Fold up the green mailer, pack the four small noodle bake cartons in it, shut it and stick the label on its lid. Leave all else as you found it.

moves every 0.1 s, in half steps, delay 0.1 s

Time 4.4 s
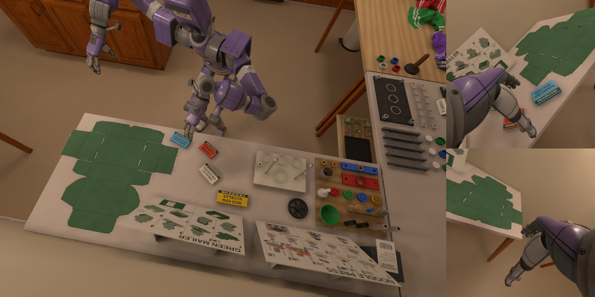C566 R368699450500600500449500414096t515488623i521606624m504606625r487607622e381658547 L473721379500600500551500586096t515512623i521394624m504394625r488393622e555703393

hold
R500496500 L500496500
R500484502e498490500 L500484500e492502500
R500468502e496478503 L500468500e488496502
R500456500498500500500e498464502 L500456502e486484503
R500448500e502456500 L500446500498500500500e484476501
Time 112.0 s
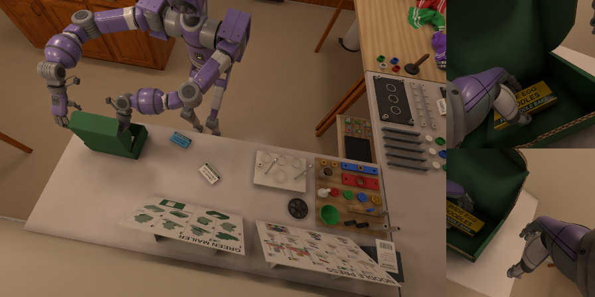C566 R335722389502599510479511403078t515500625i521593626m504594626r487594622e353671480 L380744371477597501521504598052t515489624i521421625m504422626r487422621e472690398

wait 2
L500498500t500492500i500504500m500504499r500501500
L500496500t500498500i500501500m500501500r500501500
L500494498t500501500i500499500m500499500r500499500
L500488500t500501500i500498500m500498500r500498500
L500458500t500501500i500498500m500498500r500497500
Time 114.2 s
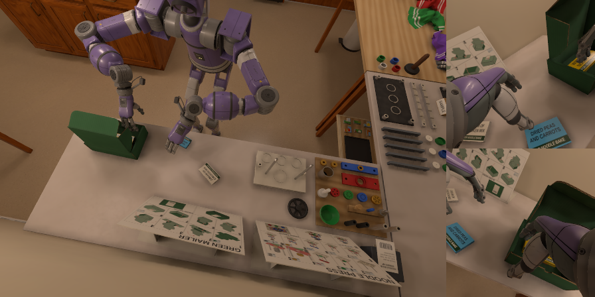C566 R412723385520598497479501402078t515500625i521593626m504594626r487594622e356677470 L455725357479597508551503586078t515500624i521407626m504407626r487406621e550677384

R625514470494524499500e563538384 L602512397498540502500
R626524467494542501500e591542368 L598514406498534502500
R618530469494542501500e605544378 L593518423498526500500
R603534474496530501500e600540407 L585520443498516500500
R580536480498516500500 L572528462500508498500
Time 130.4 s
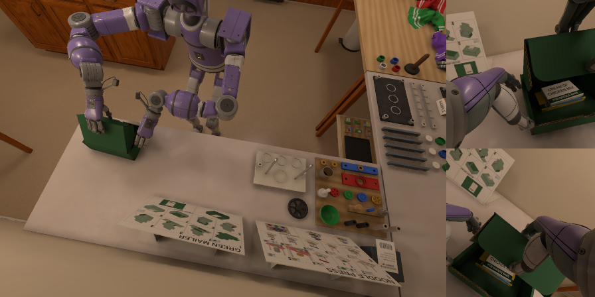C566 R381709372499600494486494401058t516510624i521583625m504582625r487583621e356666469 L411730370456590508515499599079t516500624i521407626m504406625r488406621e510689382

R497520507
R496512503t499506500i500497500m500499500r500496500
Rt500510500i500495500m500498500r500495500
hold
Rt499508500 Lt496498501
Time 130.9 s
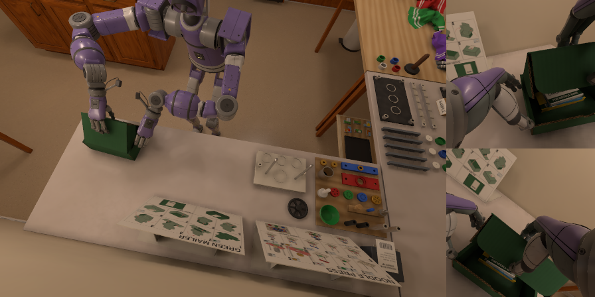C566 R381712374499600494486494401059t516509624i521584625m504583625r487580621e355667471 L411730370456590508515499599079t516500624i521407626m504406625r488406621e510689382

Ri500495500m500497500 Lt495498501
hold
R496510501t500505500i500496500m500498500 Lt495498500
R494526509494506501500t500502500i500499500m500499500
R492548520486512503500t500499500i500501500m500501500r500501500
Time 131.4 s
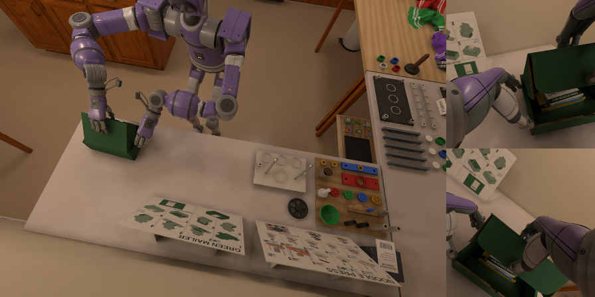C566 R381712374499600493486493401056t516511625i521583625m504582625r487578621e355668471 L411730370456590508514499599078t515500625i521407626m504406625r488406621e510689382

R493558526480510504500i500502500m500502500r500502500
R497556525478506504500t499500500i500502500m500502500r500503500 Lt495498499
R502544530484502503500t499500500i500503500m500502500r500503500 L498512500
R503530536494502501500r500503500
R501518536504504499500t499502500
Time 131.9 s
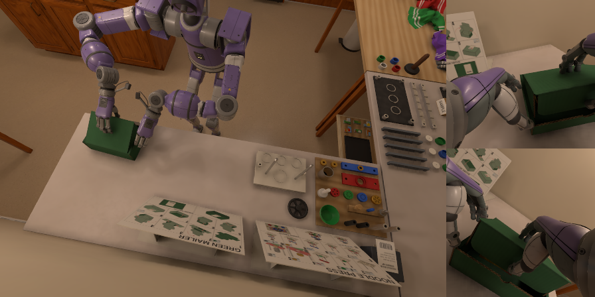C566 R381723380495597477480476405067t517506625i521587625m504588625r487582621e354674482 L410730370456590508514499599078t515500624i521407626m504406625r488406621e510689382

R501514535512504498500t499504500i499495501m500498501
R499522525520502496500t499506500i499493501m500497501r500499500e498488498
R500532512526500495500t500506500m500496500r500503500 Lt495497501
R498530502520500496500t499498500i500501500m500497500r500504500
R500522498
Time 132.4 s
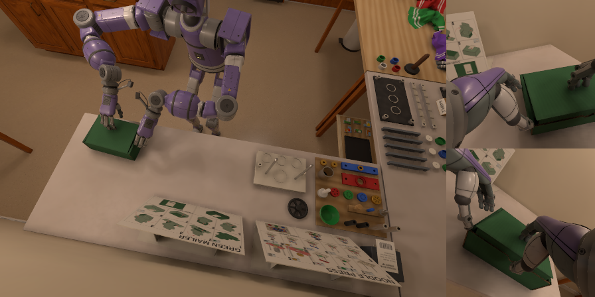C566 R382728388497599487478487403060t515512625i521585626m504588626r487583621e353673484 L410730370456590508514499599078t515500624i521407626m504406625r488406621e510690381

R498514500m500499500
R498508500502500500500
Rm500498500 Lt496497500
hold
R498502500t500501499i500499499m500497500r500498500 L500506500496500499500t498498500i500502500m500502500r500503501
R500462500502498500500t500507500i500494500m500492501r500492500 L518464497488506492500t499493500i500507500m500508500r500509501e510470490
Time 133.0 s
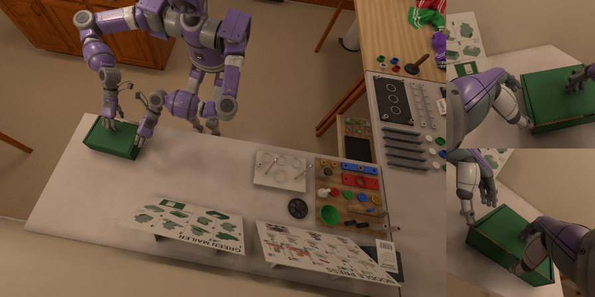C566 R382730388498600490478490403065t515507625i521587626m504588625r487587621e353673482 L410730370456590508514499599078t515500625i521407626m504406625r488406621e510690381

R507414503500494498500t500511500i500488500m500488500r500488500 L537412493479512486500t500489500i500512500m500512500r500513500e522436479
R525400512494482499500t500512500i500487500m500488500r500488500 L563398488470512483500t501490500i500511500m500512500r500511500e541428480
R543420522487468498500t500510500i500488500m500489500r500490500 L581420486466508482500t501490500i500511500m500512500r500512500e554440485
R558438527482452499500t500503500i500495500m500495500r500495500 L584438482468504482500t501491500i500512500m500512500r500512500
R568448534479442498500t500503500i500497500m500496500r500497500 L583444478470500483500t500491500i500510500m500505500r500505500
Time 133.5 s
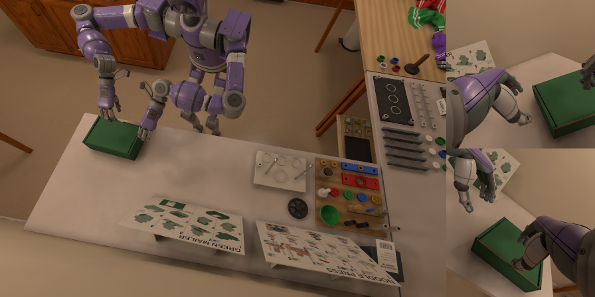C566 R387713390500599486490486401038t515520624i521573625m504573625r487573621e352668487 L423713367466594493522515596052t515488625i521420626m504421625r488421622e518677378

R570452535479440498500t500501500i500498500m500499500 L579446477473498487500t500491500m500505500r500505500
R570458535479442496500t501512498i500492499m500496499 L581448474471496489500t500497499i500503499e564464504
R549474521485460497500t500501500i500499500m500499500 L580448472474496491500t501485496i499510497m501508498e567464507
R520490506t500501500 L580450472474498491500t500499500i500501500m500501500e568470513
R502500500t500496500 L579452468476498492500t501488498i500506499m500503499e577476520
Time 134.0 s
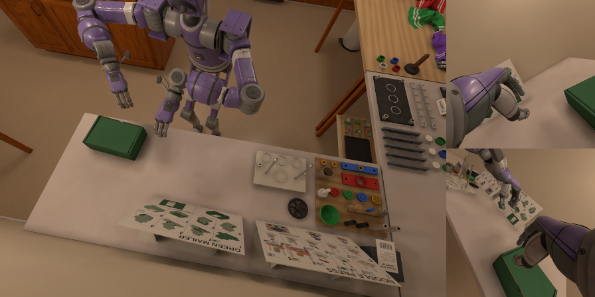C566 R404702398511595472536469412024t515528624i521565625m504568625r487570621e353666497 L444698360477592468524537590029t515476624i521433624m504431625r488430622e535667378

Rt500499500i500502500 L579452466475496495500t499505502i500495502m500498501e576480524
R500502500500500500500t500499500 L581452464475496497500i500496501e581486531
L581458464477498498500e585494539
L584454459476498501500e589494548
L580462460478498502500e588498552
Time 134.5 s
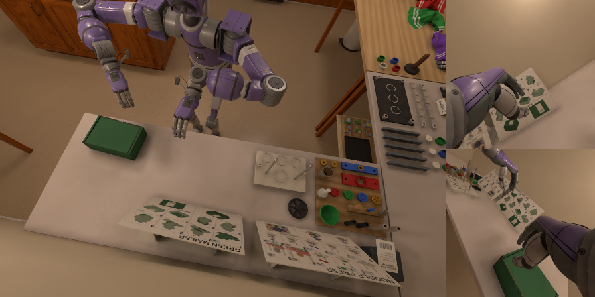C566 R404701398512595471537469412030t515524624i521569625m504569625r487570621e353666497 L466685351482583447524556580029t515475625i521431626m504431625r488430622e556663385

L552474474484500503500e554498538
L520490488e521502516
hold
hold
L500502500
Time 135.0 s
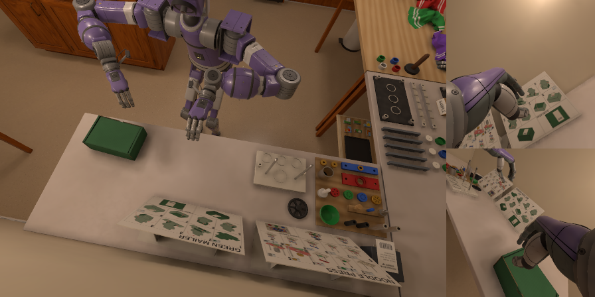C566 R404701398512595471537469412030t515524624i521569625m504569625r487570621e353666497 L477679345481576438523565573030t515476625i521431626m504431625r488430622e568663393

hold
hold
L502502500
hold
hold
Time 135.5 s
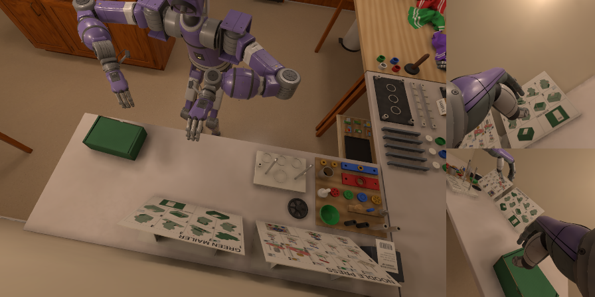C566 R404702398512595471537469412030t515524624i521569625m504569625r487570621e353666497 L477679344481576438522564573030t515476625i521431626m504431625r488430622e568663393

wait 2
B500502500
B500504500
B499507501
B499509501
B499511501
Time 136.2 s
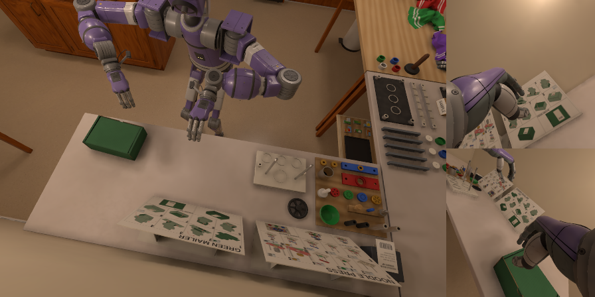C566 R405702397512595471537469412030t515524624i521569625m504569625r487570621e354666497 L479679344481576438522564573030t515476625i521431626m504431625r488430622e570663393

R500500500 L500500500 B499513501
B498516502
B498518502
B498520502
B498522502
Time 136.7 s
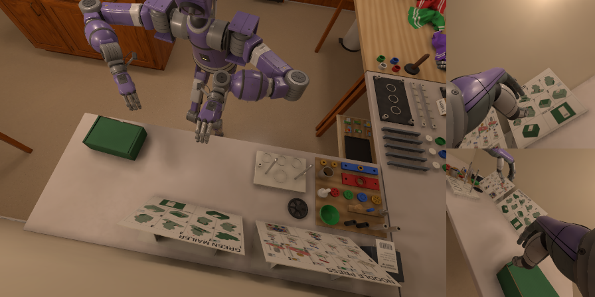C566 R412702395512595472537469413030t515524624i521569625m504569625r487570621e361666494 L485679342481576438522564573030t515476625i521431626m504431625r488430622e577663391

B498524502
B497526502
B497528502
B497529503
B497531503
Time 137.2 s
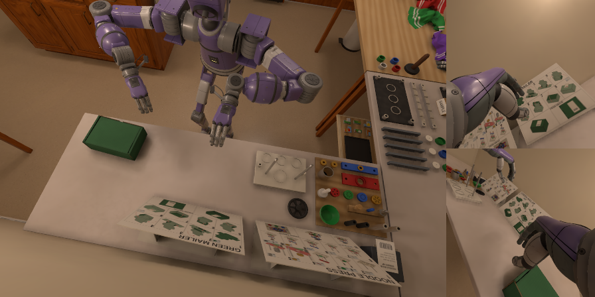C566 R426702391512595472538469413030t515524624i521569625m504569625r487570621e374666490 L500679339482576438521564573030t515476625i521431626m504431625r488430622e590663388

B497533503
B497535503
B496536504
B496537504
B496537503
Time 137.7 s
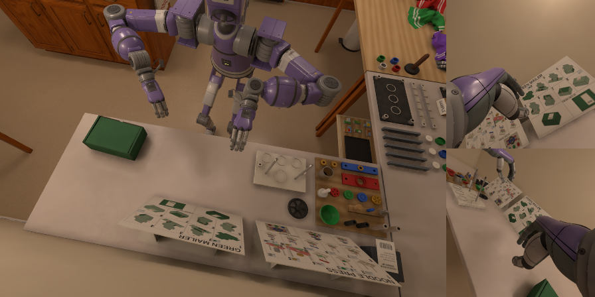C566 R444702385513595472539469413030t515524624i521569625m504569625r487570621e390666484 L519679334483577438521564574030t515476625i521431626m504431625r488430622e608663385

B496539503
B496540504
B496540504
B496541504
B496542504
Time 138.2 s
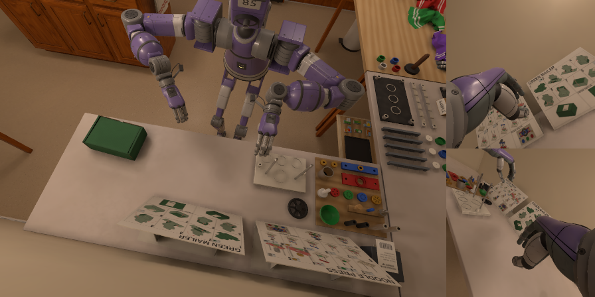C566 R465702379513595472540469414030t515524624i521569625m504569625r487570621e410666477 L541679329483576438520564574030t515476625i521431626m504431625r488430622e629663381

B496541504
B496542504
B496542504
B496541504
B496541504
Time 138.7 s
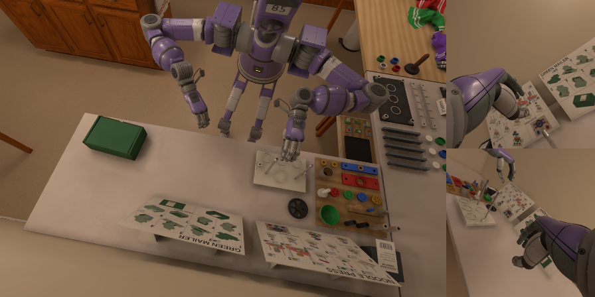C566 R488702373513595472542469414030t515524624i521569625m504569625r487570621e432666470 L564679324484576437518564574030t515476625i521431626m504431625r488430622e652663377

B496541503
B496542503
B496541504
B496539504
B496538504
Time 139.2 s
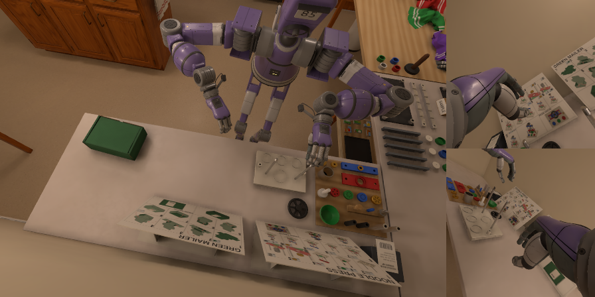C566 R511702367514595472543469415030t515524624i521569625m504569625r487570621e453666463 L588679319485576437517564574030t515476625i521431626m504431625r488430622e675663373

B496538503
B496537503
B496535503
B497534504
B497533503
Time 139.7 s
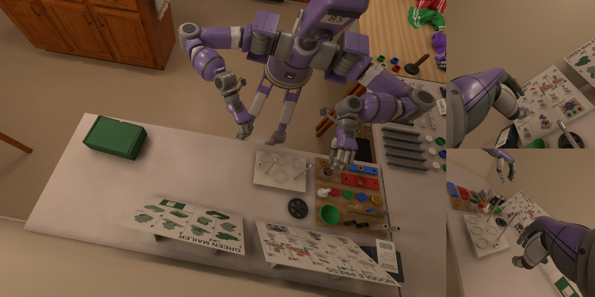C566 R532702362514595473544469416030t515524624i521569625m504569625r487570621e472666457 L609679315486576437517564575030t515476625i521431626m504431625r488430622e695663371

B497531503
B497530503
B497529503
B497527502
B498524502
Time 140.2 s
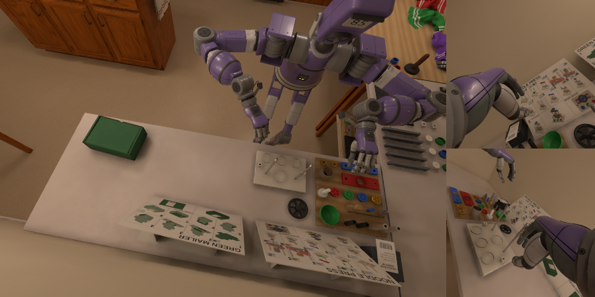C566 R549702358514595473545469416030t515524624i521569625m504569625r487570621e488666453 L626679312487576437516564575030t515476625i521431626m504431625r488430622e712663368

B498521502
B498519502
B498518502
B498516502
B499514501
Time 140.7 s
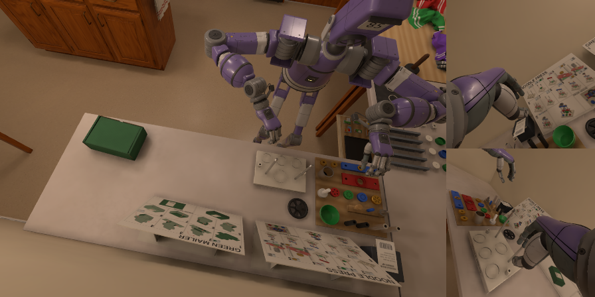C566 R560702355515595473545469416030t515524624i521569625m504569625r487570621e500666450 L638679310487576437515564575030t515476625i521431626m504431625r488430622e724663367

B499512501
B499509501
B499506501
B500504500
hold
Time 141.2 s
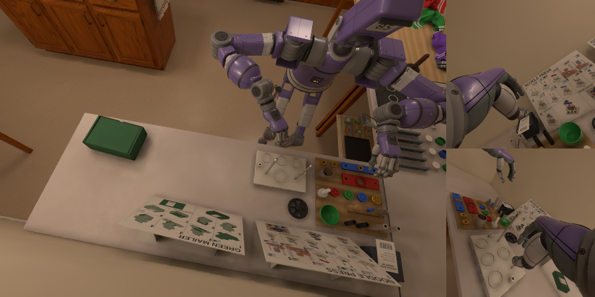C566 R567702354515595473546469417030t515524624i521569625m504569625r487570621e505666448 L645679309487576437515564575030t515476625i521431626m504431625r488430622e730663366

hold
hold
hold
hold
hold
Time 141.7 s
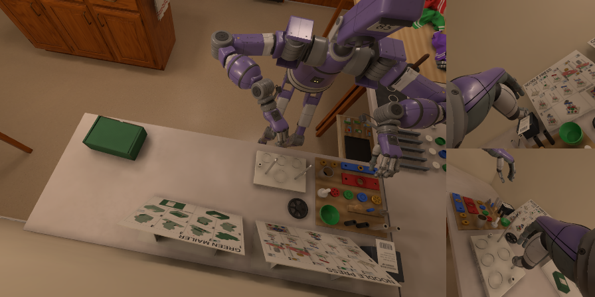C566 R567702354515595473546469417030t515524624i521569625m504569625r487570621e506666448 L645679308487576437515564575030t515476625i521431626m504431625r488430622e730663366

L523520442499494486500t500497500i500501500r500503500
L545540385499488474500t501491498i500504499m500502499
L557554361500486467500t500497500i500503500m500502500
L553554372498486470500t501494498i500504499e475508478
L549552385497488472500t501489497i500506498m500503499e473506477
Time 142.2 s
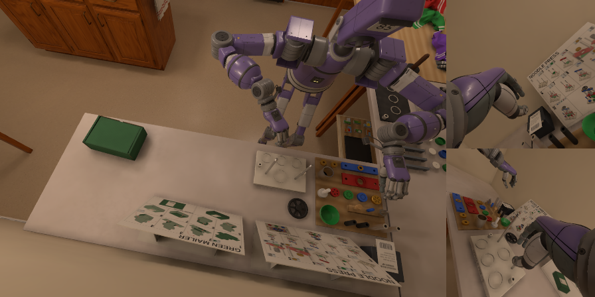C566 R567702354515595473546469417030t515524624i521569625m504569625r487570621e506666448 L654688286506577437520561577022t515470624i521434625m504432625r488433622e728665364

L543552396497490476500t500503500i500499500m500501500e466510474
L540556403500490478500
L534556412498490480500
L528558425499492482500t500503501
L521556439497494486500
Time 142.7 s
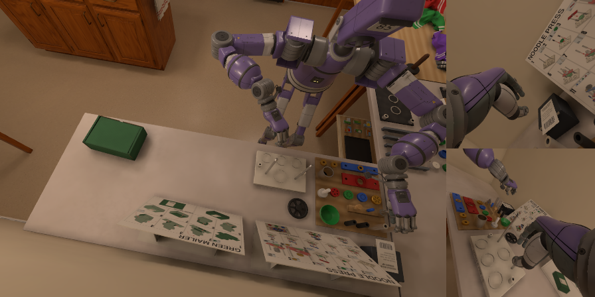C566 R567702354515595473546469417030t515524624i521569625m504569625r487570621e506666448 L666702261527573438525557578024t515472624i521433625m504433625r488433622e719668357

L515556452498496490500
L510558466499498494500e469522486
L504558477e473522489
L499556484e478524494
L496554491
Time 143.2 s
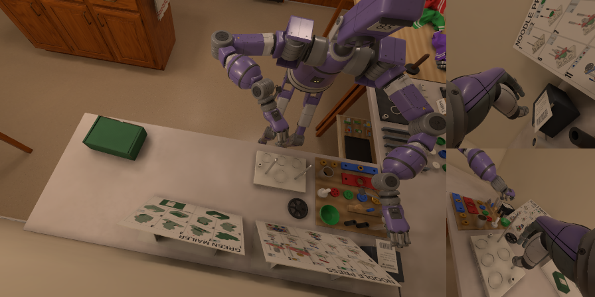C566 R567702354515595473546469417030t515524624i521569625m504569625r487570621e506666448 L669716251534571438527556578024t515472624i521433625m504433625r488433622e710674353

L499544494
L498534498
L500522498
hold
hold
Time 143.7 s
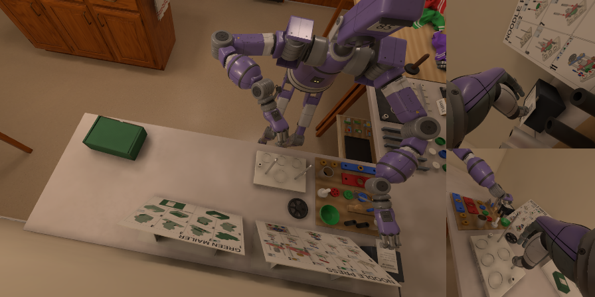C566 R567702354515595473546469417030t515524624i521569625m504569625r487570621e506666448 L668725250534571438526556578024t515472624i521433625m504433625r488433622e707680352

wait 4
L500498500
hold
hold
hold
L501510504500502502500
L502518508501506506500
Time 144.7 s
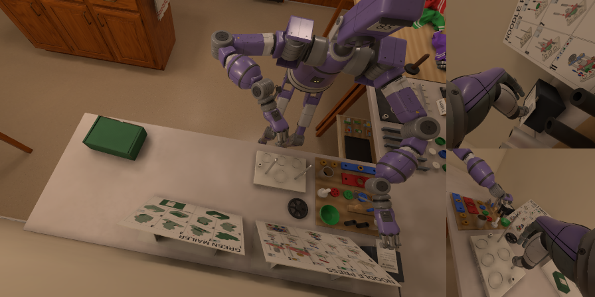C566 R567702354515595473546469417030t515524624i521569625m504569625r487570621e506666448 L668725250533571438527556578024t515472624i521433625m504433625r488433622e707680352

L502524508
L503524504
L500522500
L499514496
L498506488
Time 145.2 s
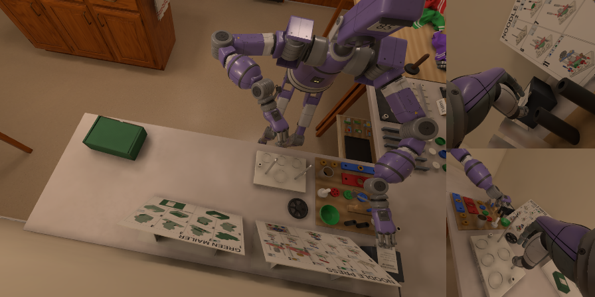C566 R567702354515595473546469417030t515524624i521569625m504569625r487570621e506666448 L668731251530572437527557578024t515472624i521433625m504433625r488433622e708683353

L497502484
L497500484
L497500486
hold
hold
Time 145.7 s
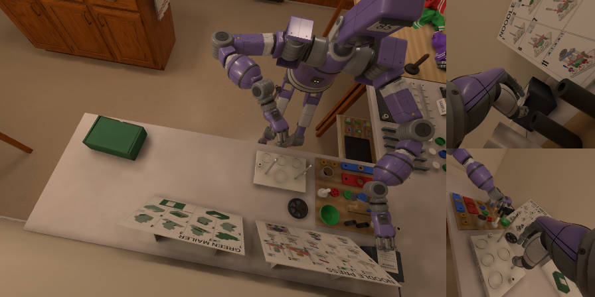C566 R567702354515595473546469417030t515524624i521569625m504569625r487570621e506666448 L668732247530572437527557578024t515472624i521433625m504433625r488433622e704684352

hold
L500496502t500497500i500502500m500503500r500503500
L500492502t500495500i500504500m500505500r500505500
L501488504m500505500r500505500e506486499
L501488504t500496500i500504500m500505500r500506500
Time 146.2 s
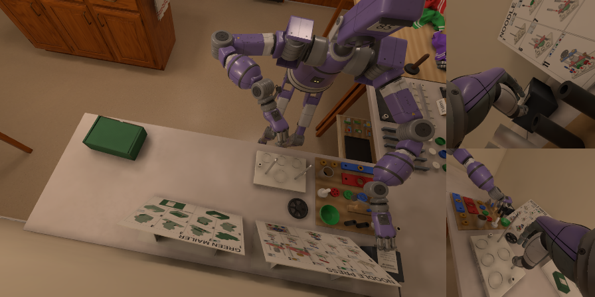C566 R567702354515595473546469417030t515524624i521569625m504569625r487570621e506666448 L668731247530572437527557578018t515469624i521436625m504437625r488437622e704684352

L500492502t500496500i500504500m500505500r500506500
Lt500496500i500504500m500505500r500506500
Lt500496500i500504500m500505500r500506500
Lt500496500i500504500m500505500r500506500
L500498500t500496500i500505500m500505500
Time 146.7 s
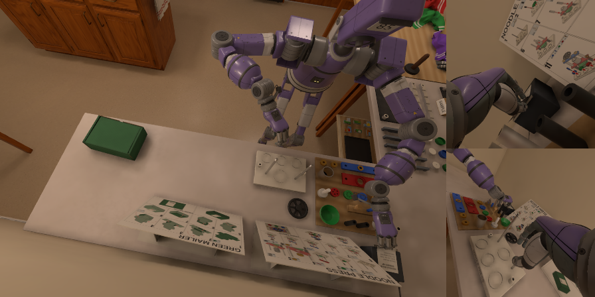C566 R567702354515595473546469417030t515524624i521569625m504569625r487570621e506666448 L668729248530572437527557578005t515463624i521442625m504444625r488446622e705682352

Lt500496500i500505500m500504500
L500496502t499495500i500505500m500503500
Lt500497499i500502499m500501499r500503500
Lt501491496i499506497m500502498
Lt501485493i499509495m500504497
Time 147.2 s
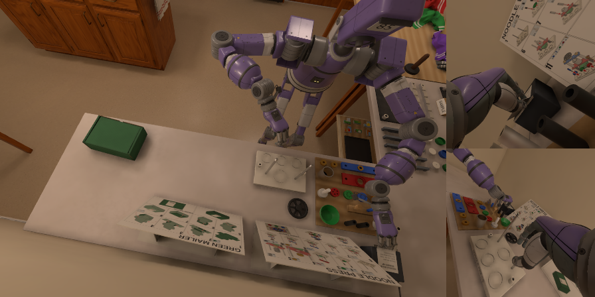C566 R567702354515595473546469417030t515524624i521569625m504569625r487570621e506666448 L668729248530572437527557578000t515460625i521445626m504448625r488450622e705681352

Lt501485494i499510496m500505498
L500498500
L500484500
L500464500m501505497
L501446504494500501500
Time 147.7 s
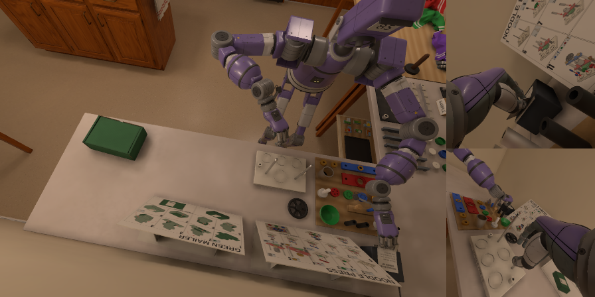C566 R567702354515595473546469417030t515524624i521569625m504569625r487570621e506666448 L668727248530572437527557578000t515458623i521446625m504449625r488451622e706681352

L502434508486500503500
L502426512474500505500
L502422520467500506500e531490512
L497430535473500505500
L489436549482498503500
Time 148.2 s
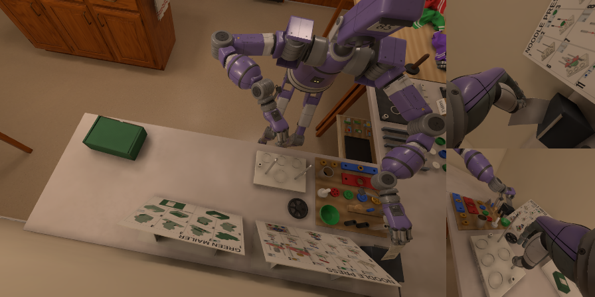C566 R567702354515595473546469417030t515524624i521569625m504569625r487570621e506666448 L668708251528560425525571566000t515458623i521446625m504448625r488452622e712677354

L477448570490498502500
L463454584492498502500
L457456594494498501500e514488508
L453458595494500499500e504486501
L452460587494500499500
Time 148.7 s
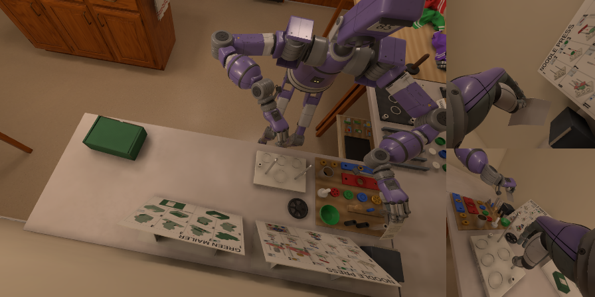C566 R567702354515595473546469417030t515524624i521569625m504569625r487570621e506666448 L661695269527554420523577560000t515458623i521446625m504448625r488452622e719674358

L449462581494502501500
L445462576494504501500
L441464575496504499500e472492481
L439464573496504501500e463490477
L436466571494506501500e457494476
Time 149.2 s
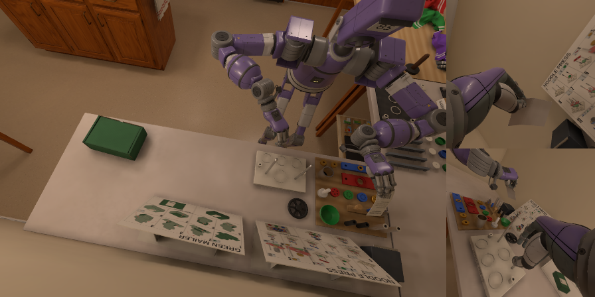C566 R567702354515595473546469417030t515524624i521569625m504569625r487570621e506666448 L647685290525549417524581554000t515458623i521446625m504448625r488452622e716673356

L439470565494508501500e451496477
L445478553496506501500
L461484538498504500500
L476490521
L488496511500502500500
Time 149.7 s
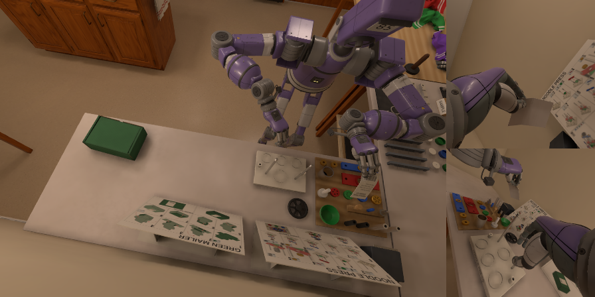C566 R567702354515595473546469417030t515524624i521569625m504569625r487570621e506666448 L632677306520546413526583550000t515458623i521446625m504448625r488452622e705672350

hold
L500500500
hold
hold
B500498500
B500495500
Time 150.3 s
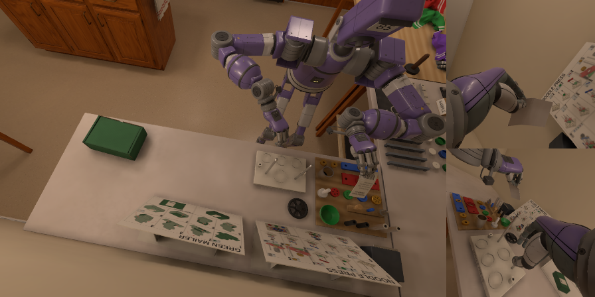C566 R567702354515595473546469417030t515524624i521569625m504569625r487570621e506666448 L631677307519546413526583550000t515458623i521446625m504448625r488452622e704672350

B501491500
B501488500
B501484500
B501481500
B502478500
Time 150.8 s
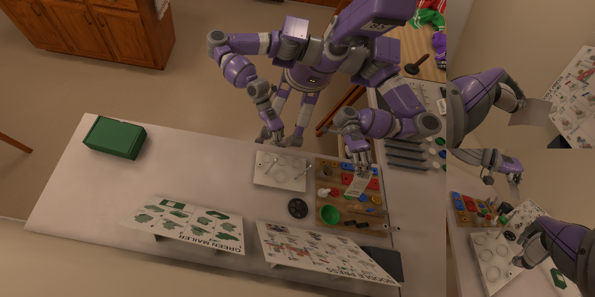C566 R561702355515595473546469417030t515524624i521569625m504569625r487570621e501666449 L626677308519546413526583550000t515458623i521446625m504448625r488452622e699672351

B502475500
B502472501
Lt502488496m500506497 B502470501
B503467500
B503465500
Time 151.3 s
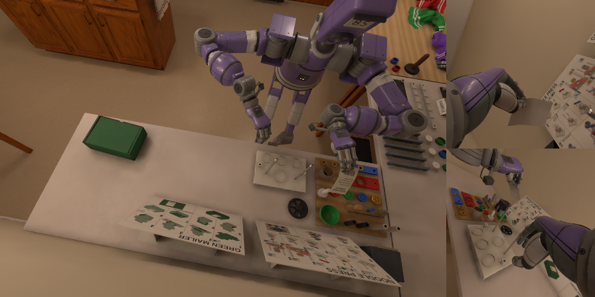C566 R547701358515595473546469417030t515524624i521569625m504569625r487570621e487666452 L612677311519546413526583550000t515458624i521446625m504448625r488452622e686672354

B503463500
B502462500
B503461500
B503461501
B503460501
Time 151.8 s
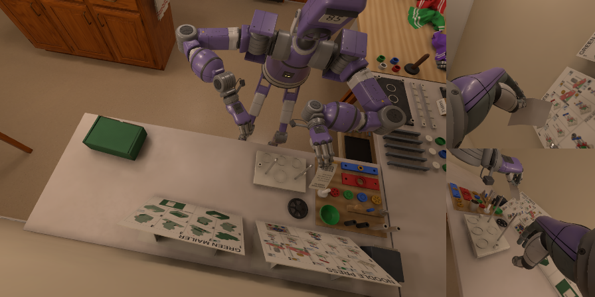C566 R528701362515595473546469417030t515524624i521569625m504569625r487570621e468666455 L592677315519546413526583550000t515458624i521446625m504448625r488452622e667672358

B503460500
B503459500
B503460500
B503461501
B503462500
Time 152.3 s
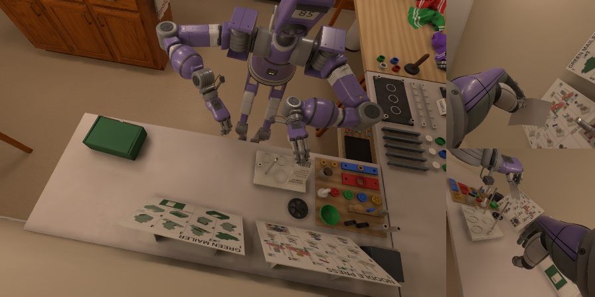C566 R507702366515595473546469417030t515524624i521569625m504569625r487570621e448666459 L572677319520546413526583550000t515458624i521446625m504448625r488452622e646672362

B502464500
B502465500
B502468501
B502471500
B502473500
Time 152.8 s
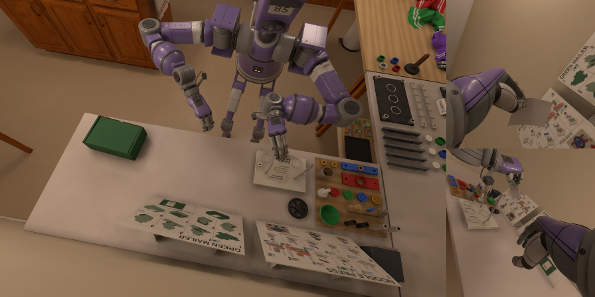C566 R489702370515595473546469417030t515524624i521569625m504569625r487570621e429666463 L554677323520546413526583550000t515458624i521446625m504448625r488452622e627672366

Lt501488495 B502476500
B502478501
B502481500
B501485500
B501489500
